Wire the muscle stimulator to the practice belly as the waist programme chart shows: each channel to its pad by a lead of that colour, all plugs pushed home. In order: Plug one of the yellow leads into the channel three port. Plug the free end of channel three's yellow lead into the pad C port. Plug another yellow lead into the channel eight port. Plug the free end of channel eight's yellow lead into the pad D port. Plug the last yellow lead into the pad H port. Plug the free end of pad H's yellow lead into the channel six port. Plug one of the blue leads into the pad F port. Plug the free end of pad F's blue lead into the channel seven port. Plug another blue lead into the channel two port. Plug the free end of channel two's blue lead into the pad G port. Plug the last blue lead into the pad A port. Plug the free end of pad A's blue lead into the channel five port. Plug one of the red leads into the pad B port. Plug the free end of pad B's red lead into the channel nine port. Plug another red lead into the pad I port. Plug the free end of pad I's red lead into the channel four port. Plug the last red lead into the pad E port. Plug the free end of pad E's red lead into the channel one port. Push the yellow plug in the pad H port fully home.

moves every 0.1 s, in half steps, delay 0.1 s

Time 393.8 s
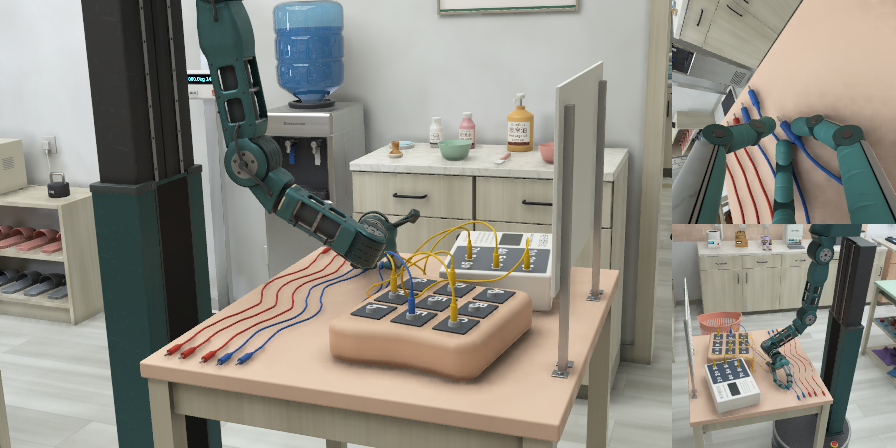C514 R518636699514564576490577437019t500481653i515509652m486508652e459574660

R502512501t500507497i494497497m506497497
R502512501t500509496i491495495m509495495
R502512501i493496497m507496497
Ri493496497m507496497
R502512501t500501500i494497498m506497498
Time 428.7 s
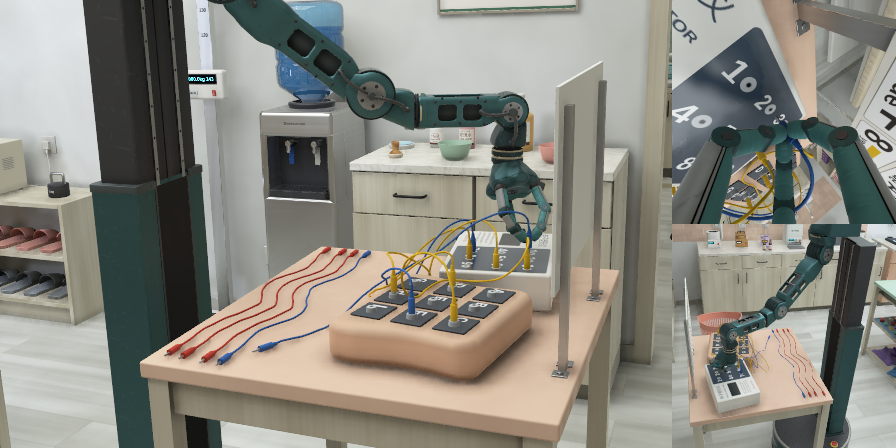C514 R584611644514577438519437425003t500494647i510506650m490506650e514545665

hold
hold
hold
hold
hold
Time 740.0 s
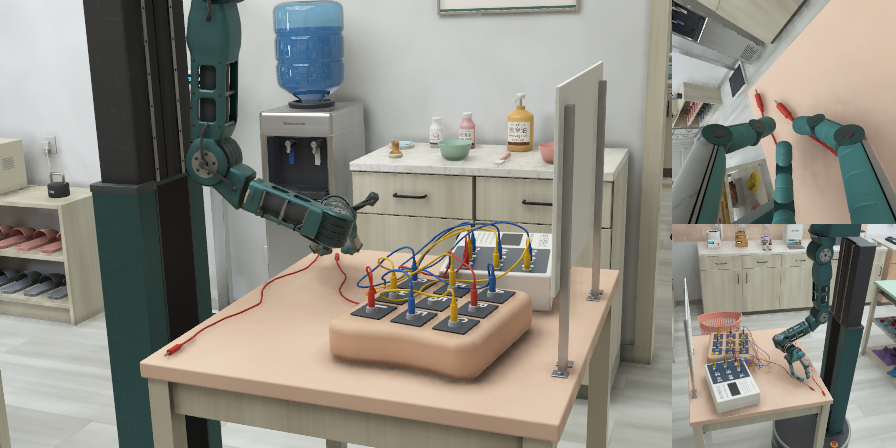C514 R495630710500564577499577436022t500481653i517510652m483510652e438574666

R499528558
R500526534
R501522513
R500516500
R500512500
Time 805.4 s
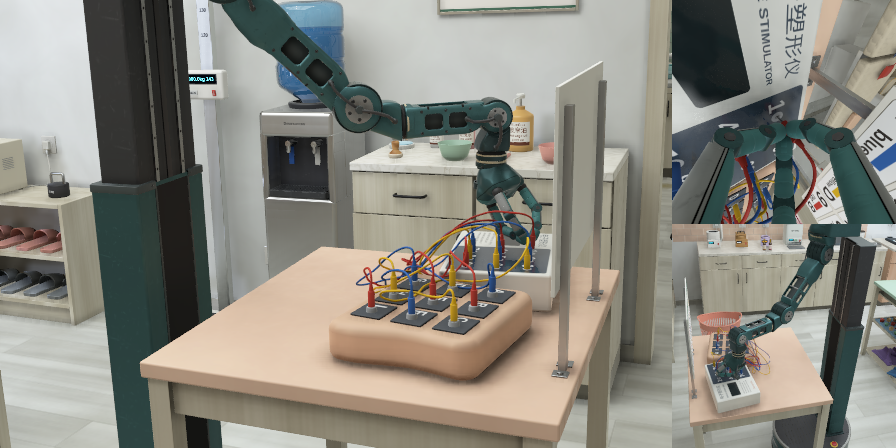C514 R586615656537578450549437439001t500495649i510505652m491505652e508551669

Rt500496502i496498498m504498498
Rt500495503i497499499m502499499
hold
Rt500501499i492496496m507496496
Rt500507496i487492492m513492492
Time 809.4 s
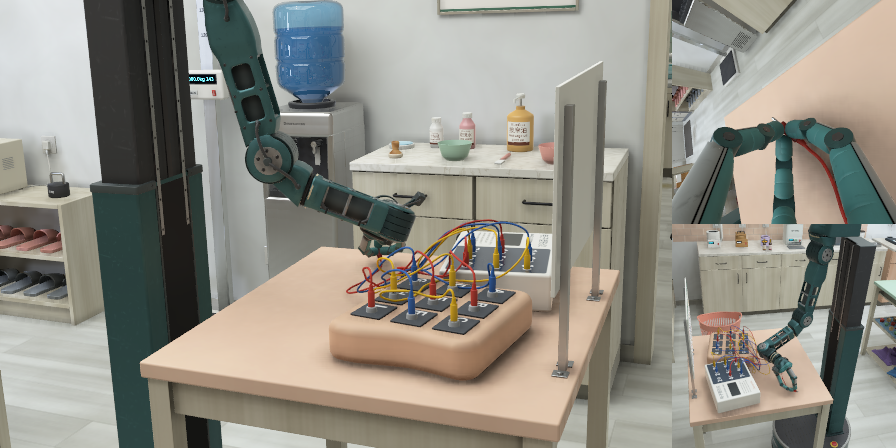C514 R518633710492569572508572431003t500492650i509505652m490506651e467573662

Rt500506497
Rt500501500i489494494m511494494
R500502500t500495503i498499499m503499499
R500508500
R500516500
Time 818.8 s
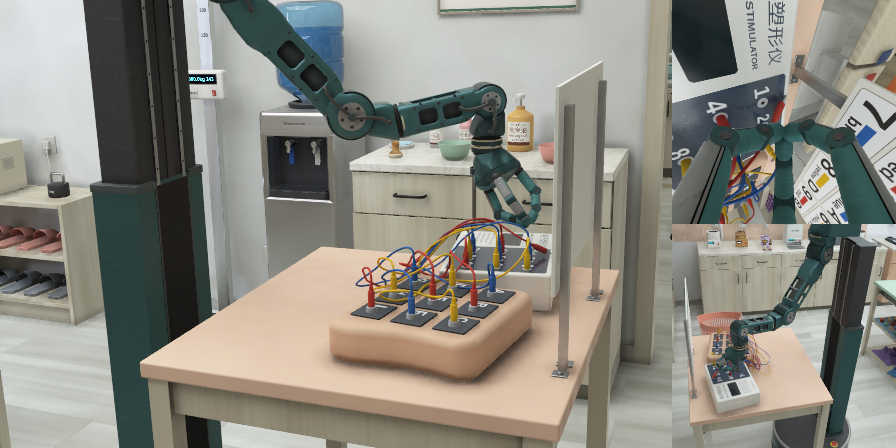C514 R586609656544576452551435444000t500492649i507504648m494503648e504555668

Rt500500503i502501504m499501504
Rt500503501i498499501m502499501
Rt500504500i496498500m504498500
R497498501t500496500i502501500m497502500
R493486503508510498500t500490500i508504500m492505500
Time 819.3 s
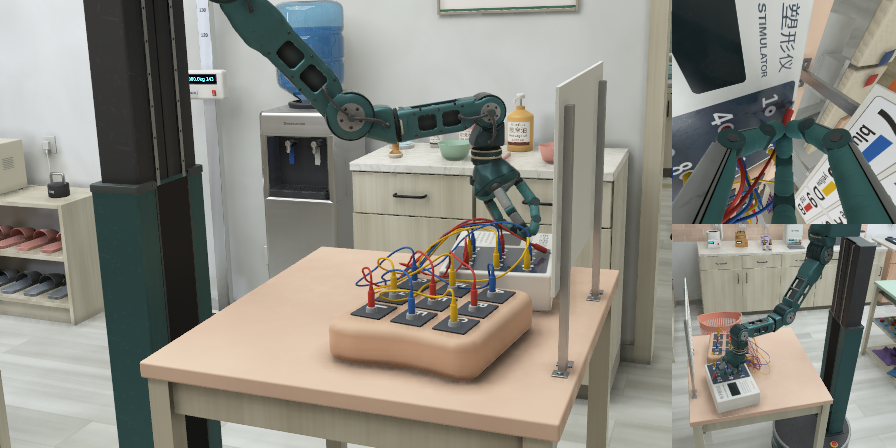C514 R586612656544576453551435443001t500492653i508505653m493504653e504555668

R491474506519522496500t500490500
R492470502529534496500
R495472497538542495500m497502500
R500476493541546494500
R504482491543548494500
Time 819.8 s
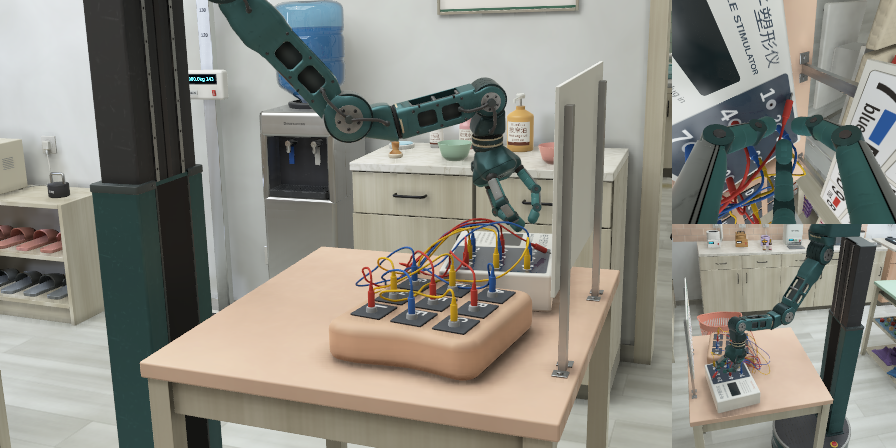C514 R584605657535585461530450419020t500481653i516509653m484509653e504555663

R506486492543548494500
R506488492543548494500
R505492489542550492500
R506496487542550492500
R508498488543548494500
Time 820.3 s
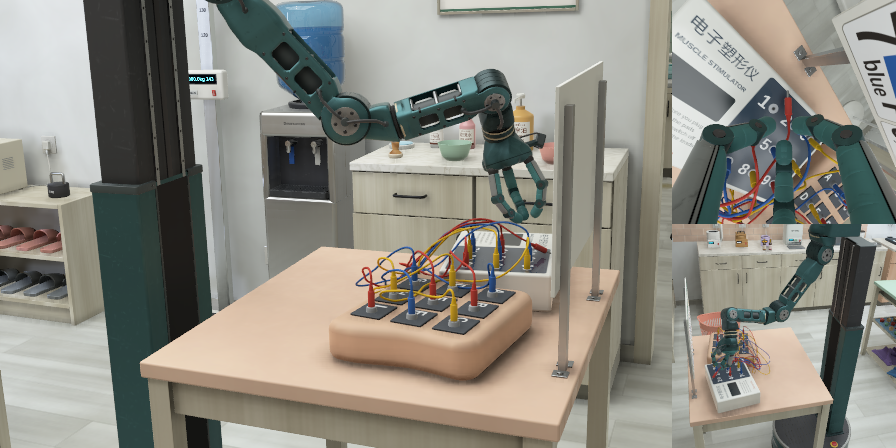C514 R585603655528595483486486402020t500481653i516509653m484509653e502556656

R509502487543548494500
R512508486542548492500
R512512486542548492500
R514518487542548492500
R514524487539544493500
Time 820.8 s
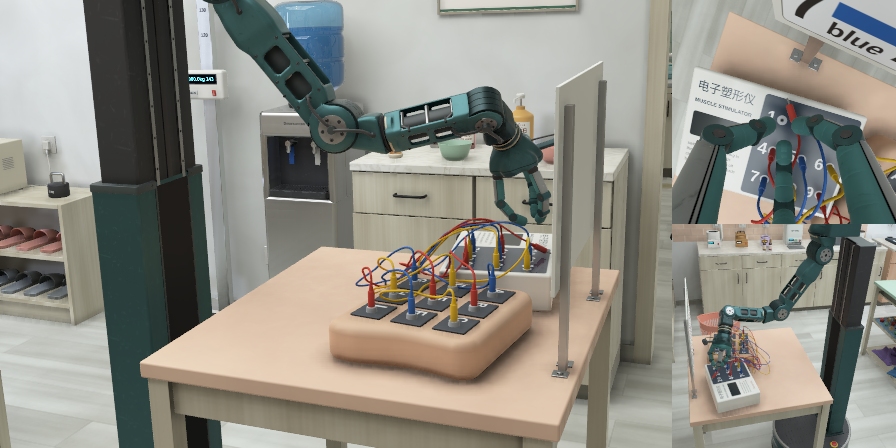C514 R588604652531595508445524420020t500481653i516509653m484509653e497559650

R514530490532536493500
R510536492523528494500
R505526496512516496500
R503510499504506498500
hold
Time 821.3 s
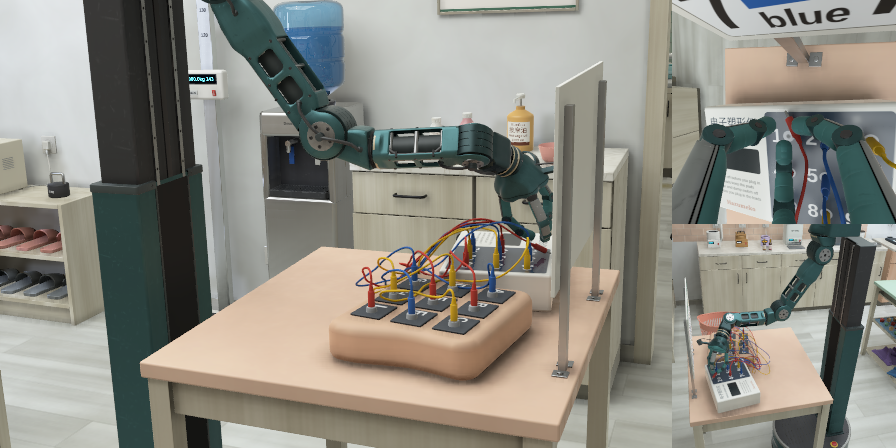C514 R591611650538590520429542444020t500481653i516509653m484509653e494561649

hold
R500510500504514508500
R500520500510526514500
R500522500510524514500
R498520499506514509500
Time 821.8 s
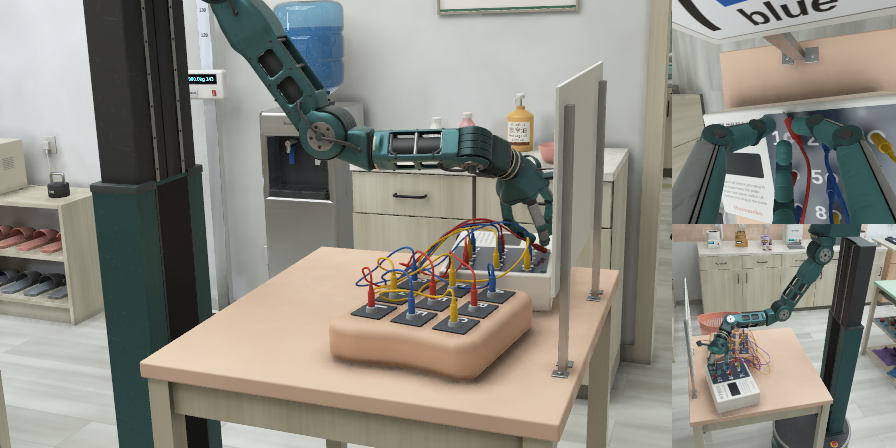C514 R591614651535592520420540455020t500481653i516509653m484509653e495560650

R498516499
R497512501
R498508499
Rt500502499i499499499m501499499
Rt500501500i499499500m501499500
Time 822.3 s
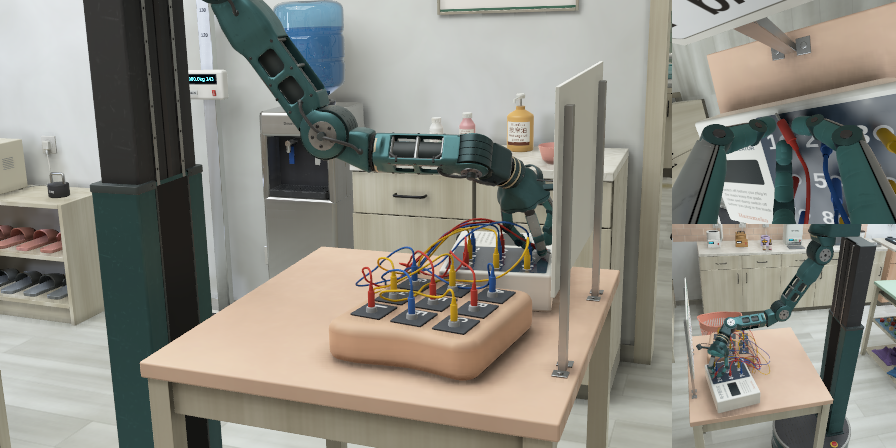C514 R591617650533592520418538458020t500481653i516509653m484509653e495560650

Rt500503500i498499500m502499500
Rt500503499i496498499m504498499
R501500498t500502500i498499500m502499500
Rt500502499i497499499m503498499
Rt500505498i494497497m506497497
Rt500501500i499499500m501499500
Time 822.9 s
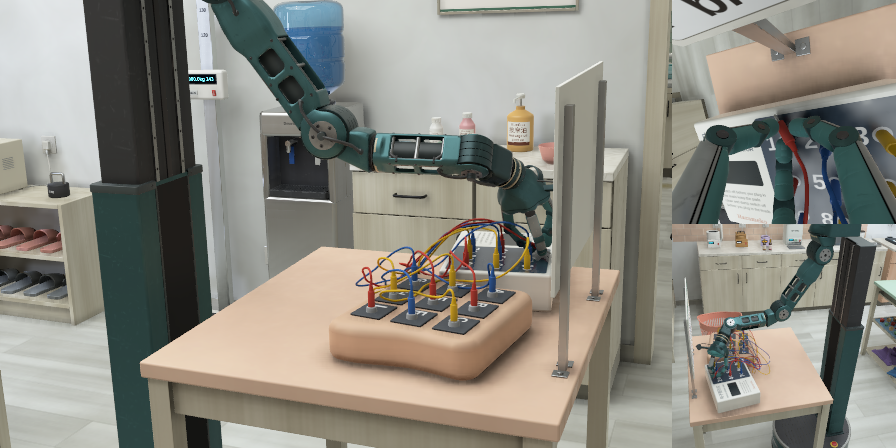C514 R591617650533592520418539458013t500485652i513507652m487507652e495560650

Rt500503499i495497498m505497498
Rt500506497i491495495m509495495
Rt500508496i489494494m511494494
hold
hold
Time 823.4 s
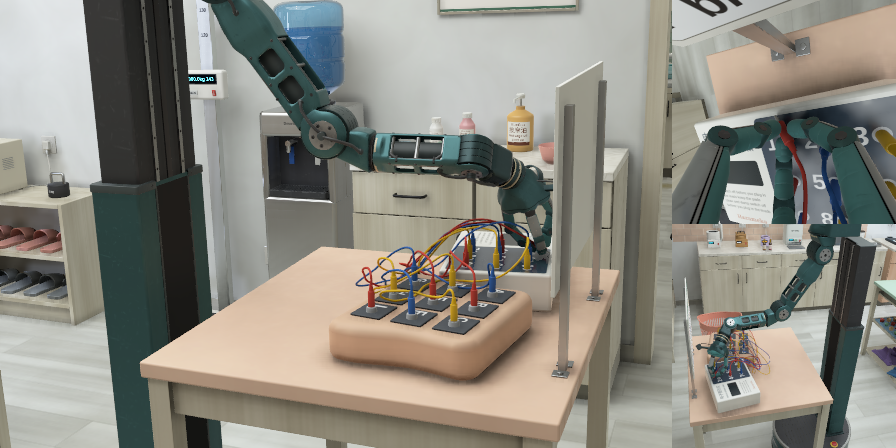C514 R591617650533592520418539458008t500488651i511506651m490506651e495560650

hold
hold
R500496500
R498492499
R497490501
R497488501
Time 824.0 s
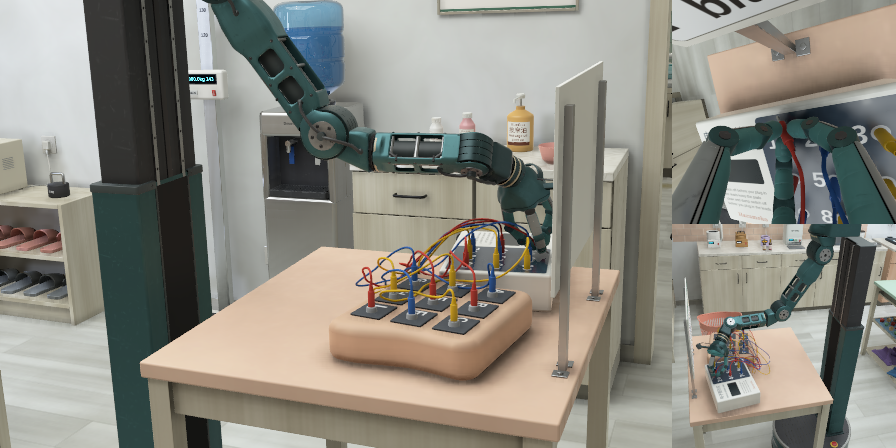C514 R591616650533592520418539458007t500489650i511506651m490506651e494561650

hold
hold
R500500500
hold
R500498500500498500500
R496492502493488500500t500505498i489494494m510495495
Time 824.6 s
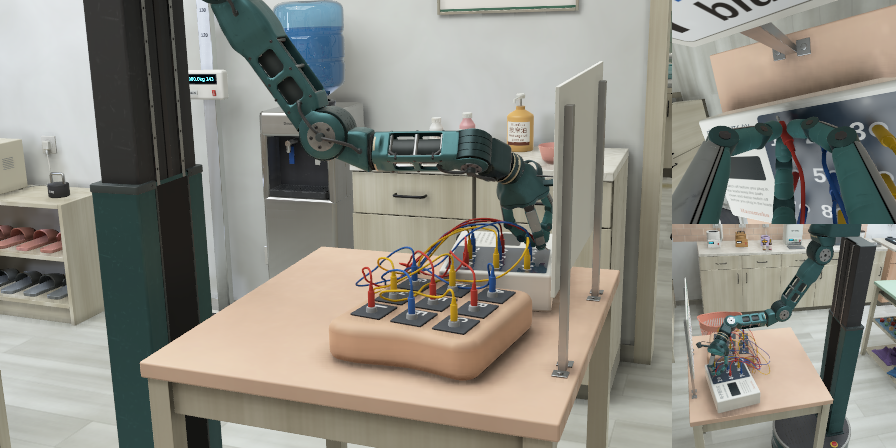C514 R591615650533592520418539458007t500489650i511506651m490506651e494561650

R493482503486476503500
R492474504485474504500
R492468504486474503500
R493470507486472503500i489494494m510496495
R493474507482466505500t500506497m510494494
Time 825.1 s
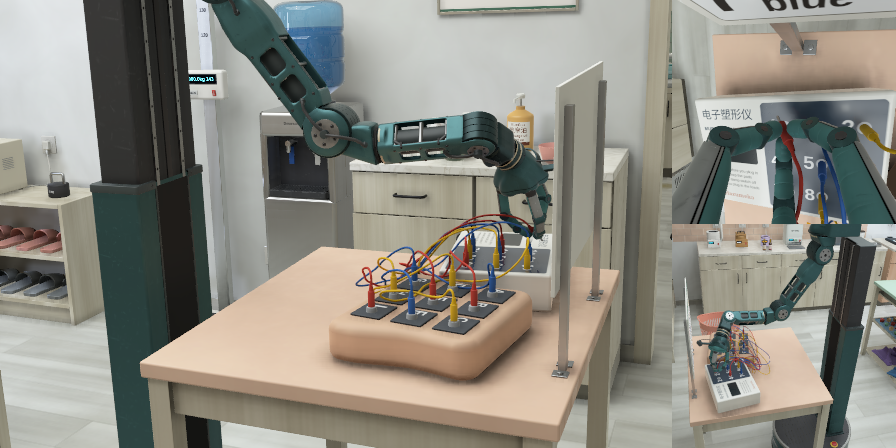C514 R588608651527595515430530436007t500489651i511506651m490506651e497559650

R495482507477458506500
R498488506474450506500
R498494506472446505500
R498496506471446507500
R499498509471448507500
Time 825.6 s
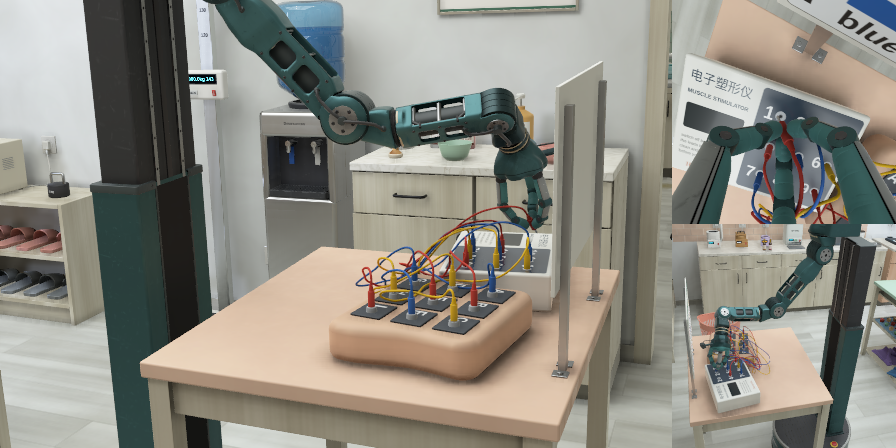C514 R587606652519598501465508407007t500489651i511506651m490506651e506552650

R500498507471448507500
R498500506471446507500
R499500504471446507500
R498500506472448505500
R498502506472448505500
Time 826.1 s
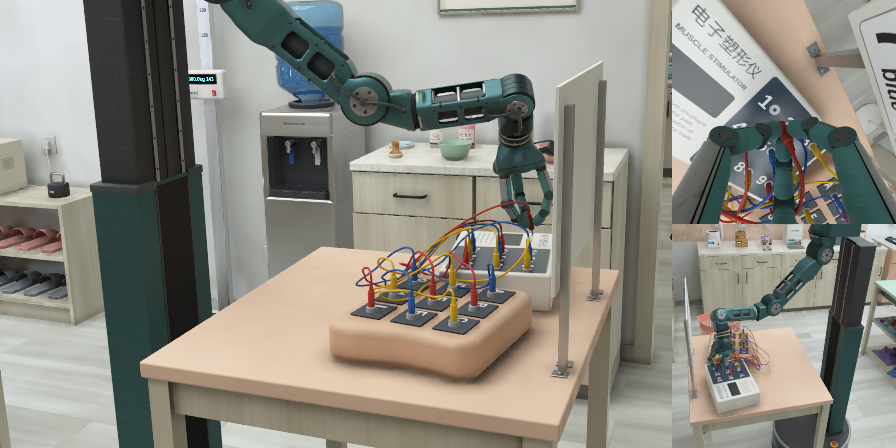C514 R587606654518597484513481403007t500489651i511506651m490506651e513545655

R498502506471448507500
R498502506471446507500
R499502504471446507500
R499506504471448507500
R501510503475456505500
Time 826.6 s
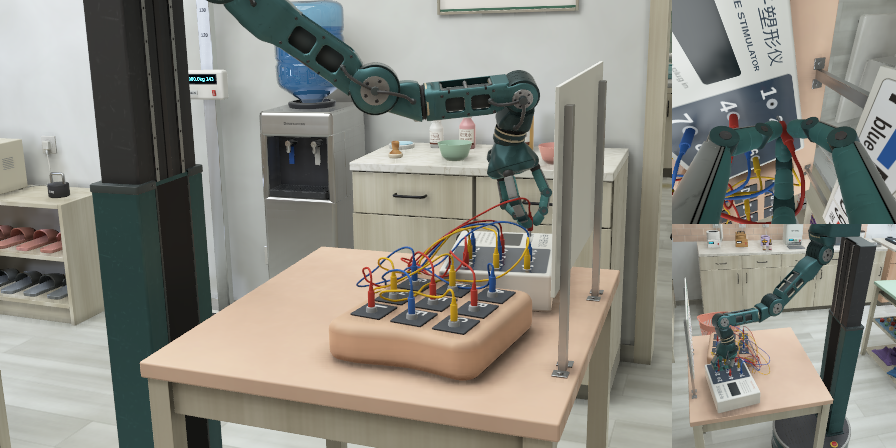C514 R587607654525592469557460428007t500489651i511506651m490506651e517542662

R502514501481466504500
R501520498489482502500
R501522498
R500516500
R500506500
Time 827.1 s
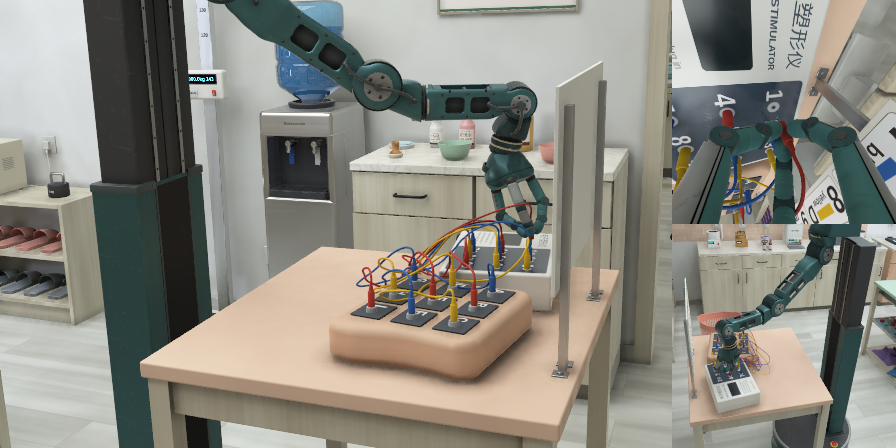C514 R587611654529589465568455442007t500489651i511506651m490506651e518541664

hold
hold
R500506500503498502500
R500510500502496504500
R500512500
R502510501502498501500
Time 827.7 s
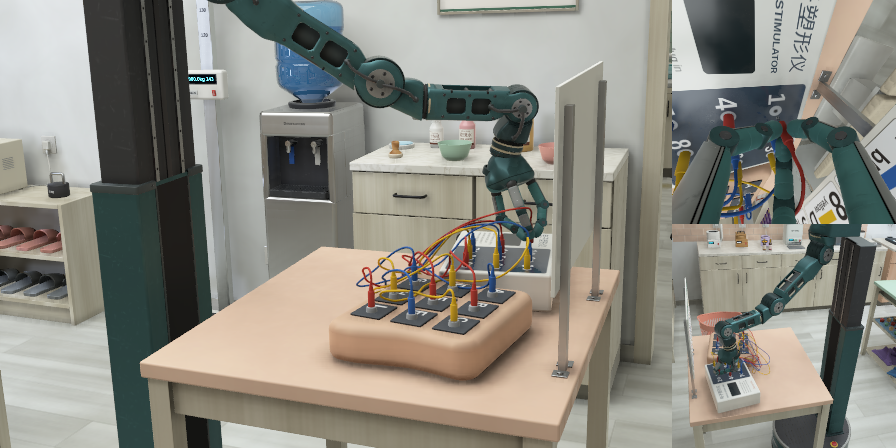C514 R587613654528590466570457443007t500489651i511506651m490506651e519539664

R500508500
R500508500500500500500
R500506500
R500504500
hold
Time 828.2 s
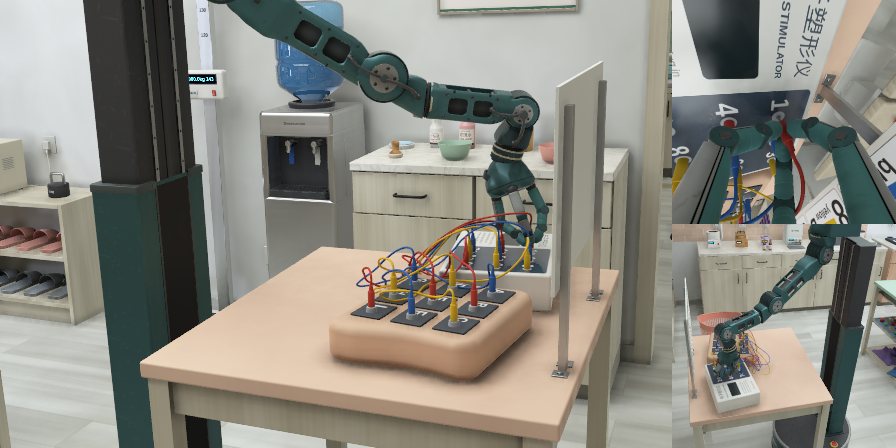C514 R587615654528590467570457443007t500489651i511506651m490506651e520537664

R500502500
hold
hold
R500504500t500508496i487493493m512493493
R500508500t500511494i484491490m516491490
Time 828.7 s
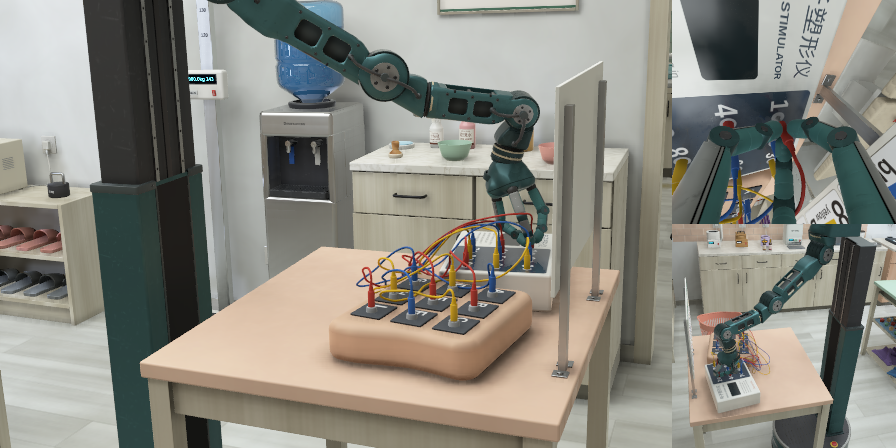C514 R587615654528590467570457443007t500489651i511506651m490506651e521536664

R500510500i483490490
R498510499
R499512497
hold
R501508498
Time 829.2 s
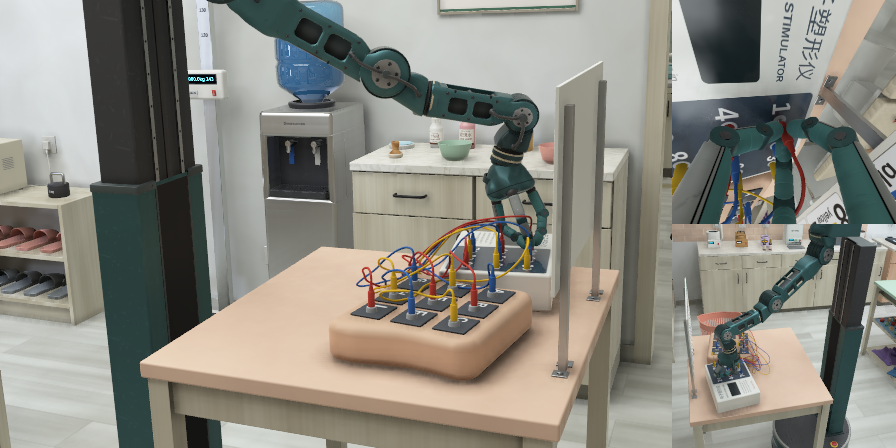C514 R588617654528590467570457443006t500490650i511506651m490506651e522534664

hold
R498506499
hold
hold
R499508497t500511494i482490488m517490489
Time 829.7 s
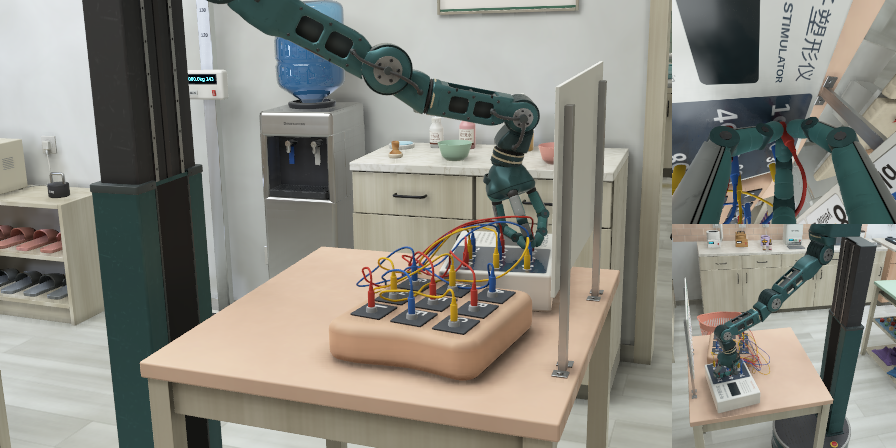C514 R588617654528590467570457443006t500490650i511506651m490506651e522534664

R499510497t500512494i481489488m518489488
R499512497
R499514497e517470500
R499516497
hold
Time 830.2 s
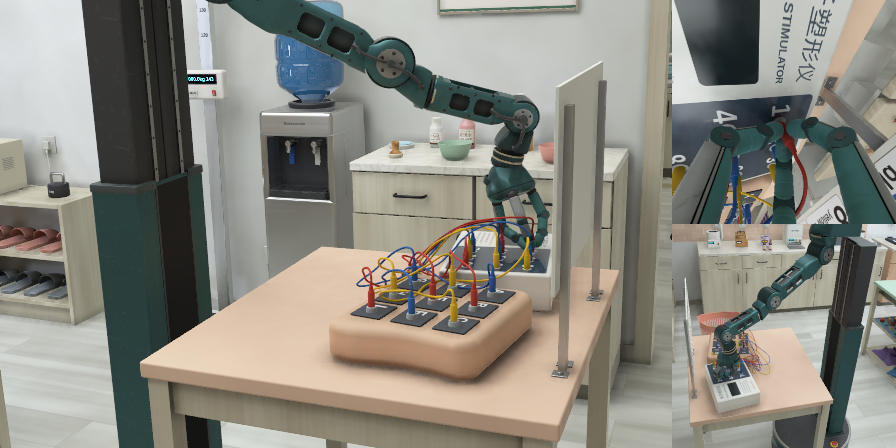C514 R588617654528590467570457443005t500490650i511506651m490506651e526528664

R498514496
hold
hold
R499508497e488522499
R501502496t500510495i482490489m517490489e482532497
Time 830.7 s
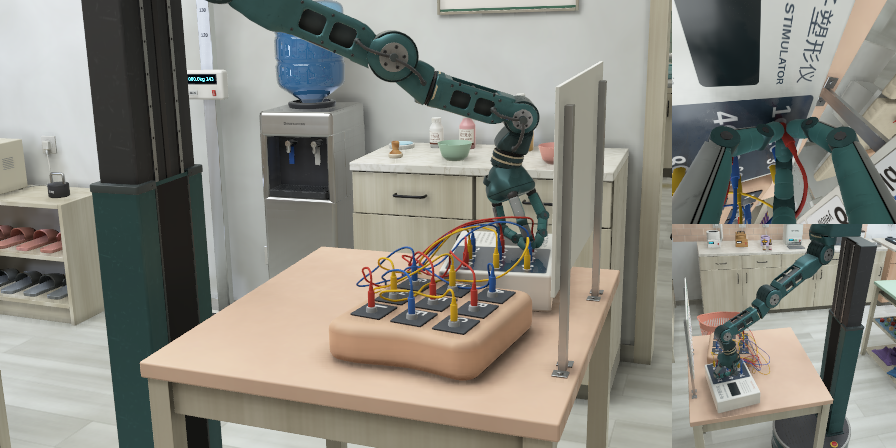C514 R588617655528590467570457443005t500491650i511506651m490506651e525530664

Rt500506496i487493492m512493492e487524498
Rt500498500i497498498m502499498
Rt500493502i504502501m495503501
Rt500492503i505503501m494503502
Rt500492503i505503501m494503502
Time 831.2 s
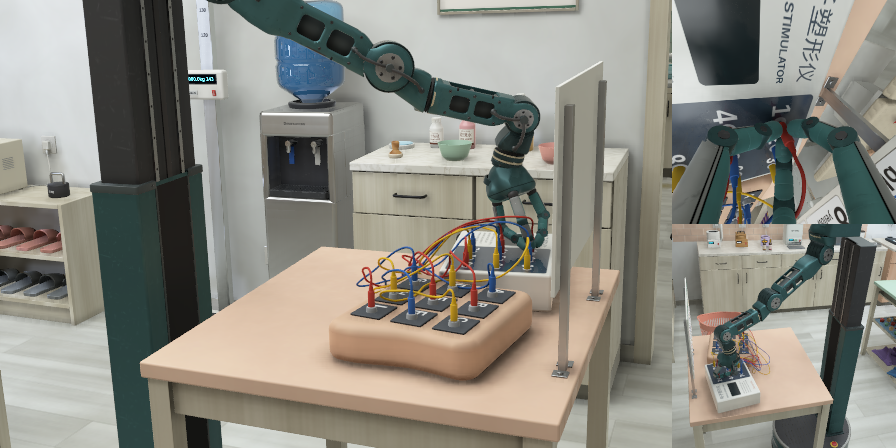C514 R588617654528590467570457443011t500486651i512507651m488507651e523533663

Rt500494502i505503501m495503502
R503496499496506492500t500492502m496502501
R502492501491510484500t500491502m497502500
R499490502489512480500t500493501
R500486500486514478500t500495501m498501500
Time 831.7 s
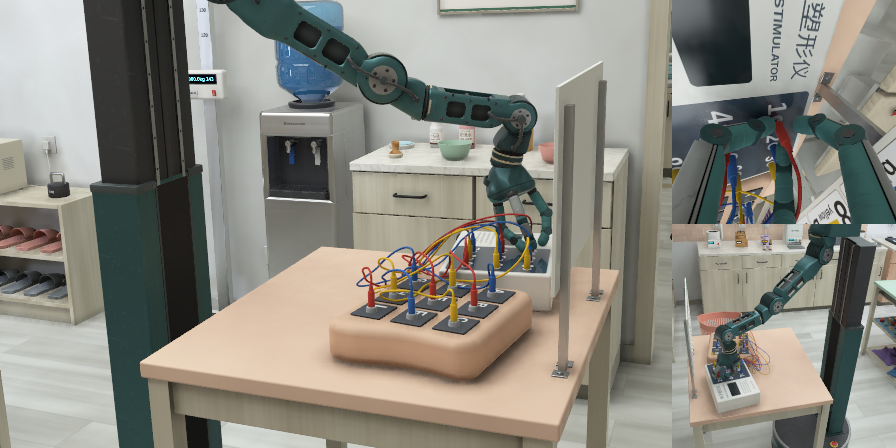C514 R588616654532587462564451441026t500478653i518510653m482510653e515544665

R501482498483518471500t500498500m498501500
R500484500485514475500t500506500i495497500m504498500
R500492500492508487500t500507499
Rt500502499
Ri495497500m505497500
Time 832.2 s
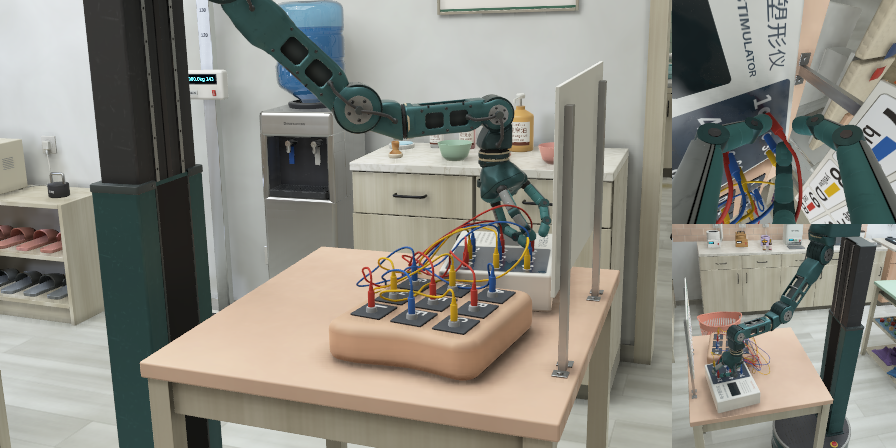C514 R588613654541576450548435441021t500478654i514508653m484509653e508552668

Ri495497500m505497500
Ri495497500
Ri495497500m505497500
Ri495497500m505497500
Ri495497500m505497500
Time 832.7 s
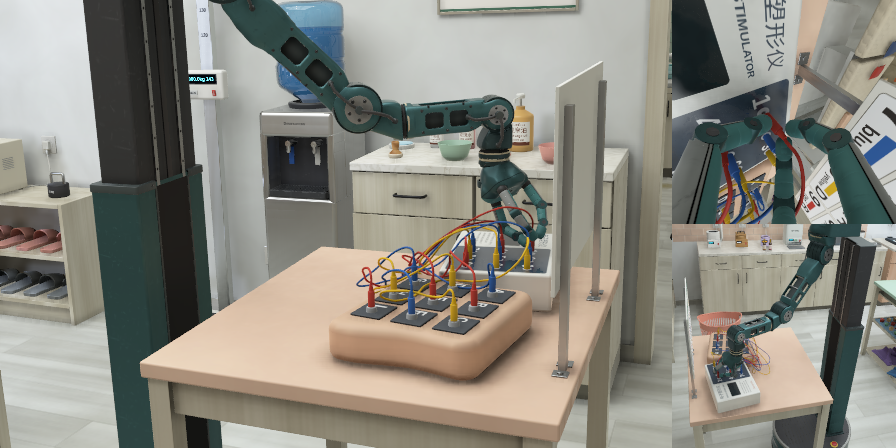C514 R589613654541576450548435441012t500476653i508504653m491505653e508552668

Ri494497499m505497499
Ri498499499m506497499
Rt500503499i495497497m504497498
Rt500510497i488493492m511494493
Rt500515494i481489487m517490488
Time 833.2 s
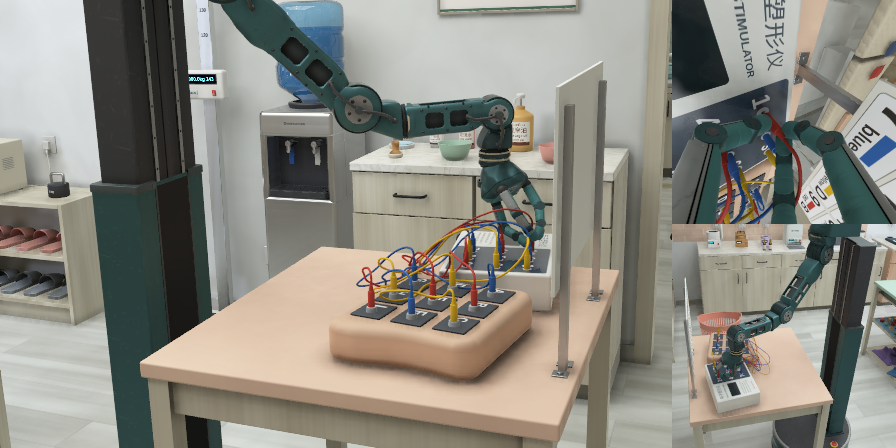C514 R589613654541576450548435441008t500476653i505503653m494503653e508552668

Rt500512495i485491490m514492490
Rt500513494i483490488m515491489
Rt500514494i481489487m517490488
Rt500515493i479488485m519489486
hold
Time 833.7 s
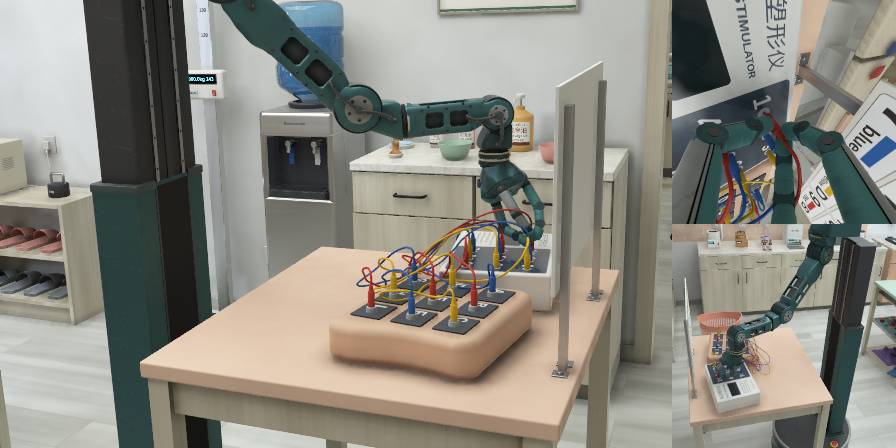C514 R589613654541576450548435441005t500479652i504503653m494503653e508552668

hold
R502502497
R502506497
R502512497
R501518496
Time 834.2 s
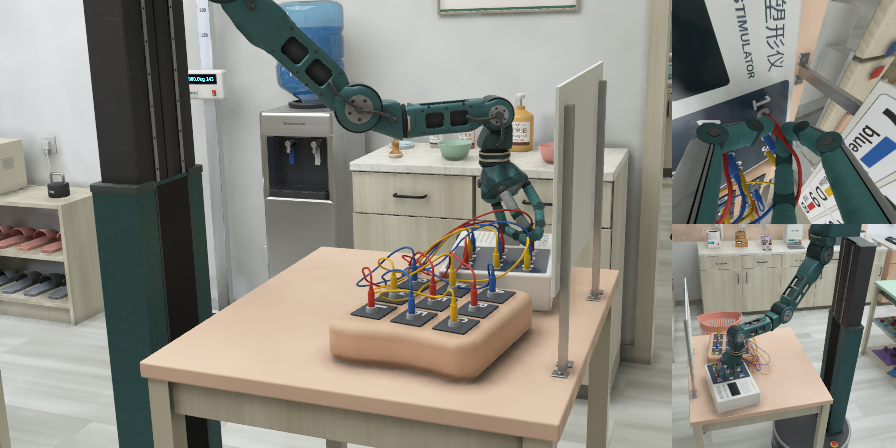C514 R589613654541576450548435441004t500479651i504502653m495503652e508551668

R502522494
R502526494
R503530492
R502532494
hold
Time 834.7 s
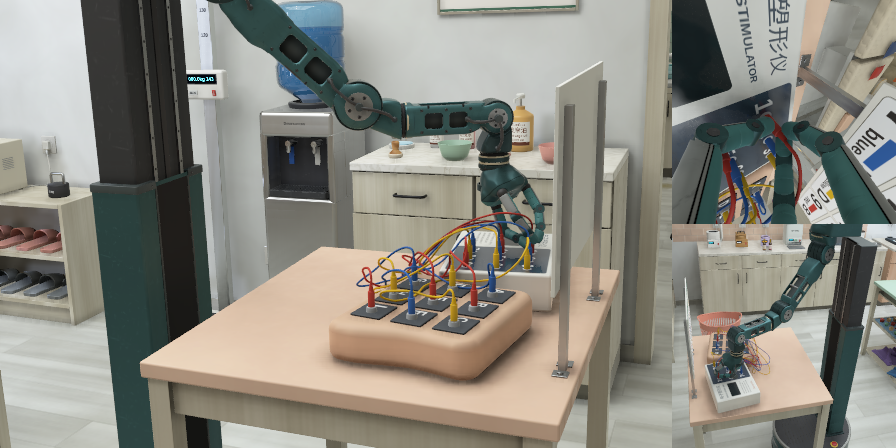C514 R589615654542576450548435441005t500479651i504502653m495503652e509550668

R501520496
R501510496t500514495
R501508496
R501508496
R501508496498500499500
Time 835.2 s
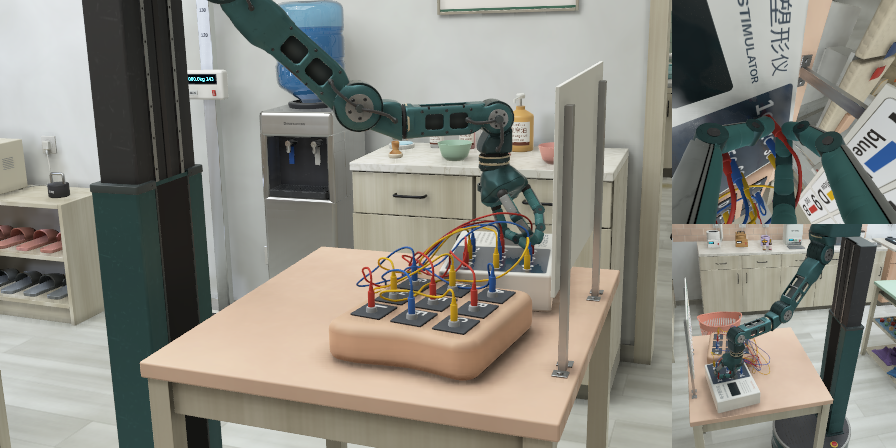C514 R589615654541576450548435441004t500479651i504502653m495503652e508551668

hold
hold
Rt500513495i482490487m517490488
Rt500509498i493496493m507496494
Rt500504500i507504498m494504499
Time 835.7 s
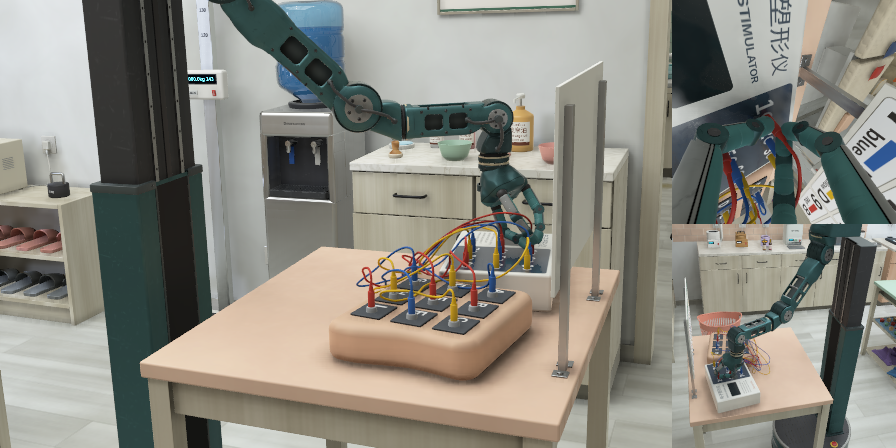C514 R589615654542576450548435441005t500479652i505503653m494503652e508551668

Rt500502501i512507500m490506500
Ri512507500m489507500
Rt500501501i509505501m490506501
R498494499i503502501
R489474509
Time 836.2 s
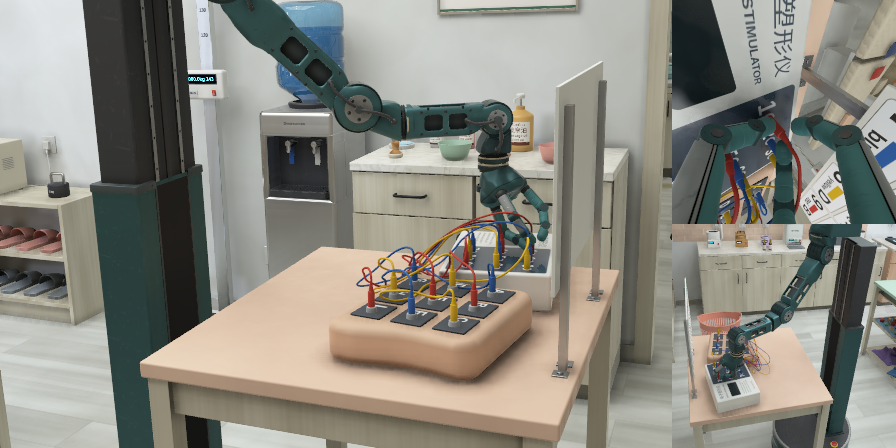C514 R588615654541576450548435441022t500481652i517510652m483510652e508552668

R486454524498502499500t500494500i505503500m492505500
R485442539494506498500t500488500i510506500m487507500
R498428552488510496500t500486500i511507500
R515414566483512496500m491505500
R526404571481512492500m496502500
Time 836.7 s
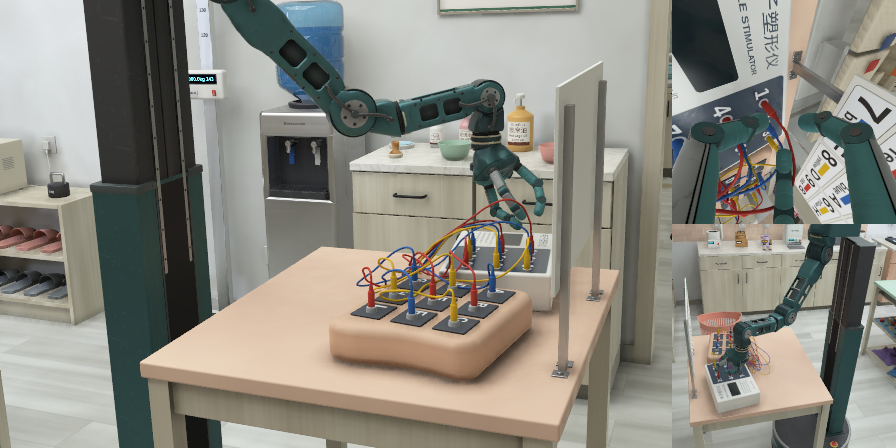C514 R587600663541572443543430443047t500469653i526515653m470517652e507551675

R525406569482512490500m501499500
R521418558484512491500m503498500
R515434545487508491500
R507458529492504494500
R502482511497502498500
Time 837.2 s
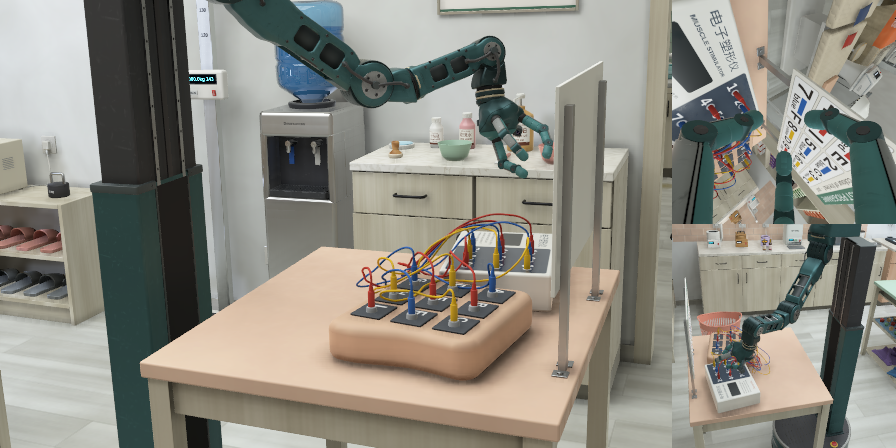C514 R592578678540560431532420450050t500466653i529517653m471517652e514540687

hold
R501500498
hold
R498504492501492503500t500507499i494497499m505497500
R497512476499480504500t500512499i490494499m509495500
